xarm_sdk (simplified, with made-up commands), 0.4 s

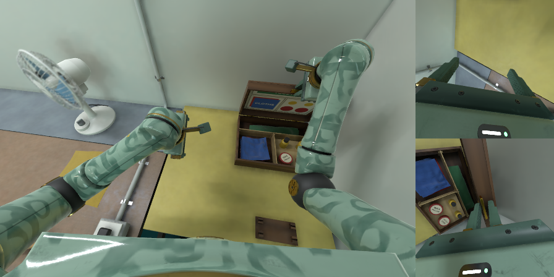R 585 -282 1083, 59 -5 -81, 80 -8 59, 17. L 436 100 996, 53 -5 -85, -84 5 -53, 110. Base. Head 3 54. Camera 115 4 1439, 58 3 -81, 5 -100 0
right.set_servo_cartesian([584.8, -282.1, 1083.0, 143.8, -0.1, 84.5])
right.set_gripper_position(130)
left.set_servo_cartesian([435.6, 100.0, 996.2, -147.7, -1.0, -94.1])
left.set_gripper_position(847)
base.move(0.0, 0.0, 0.0)
head.move(2.9, 54.4)

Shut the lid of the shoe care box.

right.set_servo_cartesian([575.1, -281.5, 1078.2, 143.1, -0.2, 84.5])
right.set_gripper_position(107)
left.set_servo_cartesian([435.6, 99.9, 996.1, -147.7, -1.0, -94.1])
left.set_gripper_position(850)
head.move(3.1, 54.4)
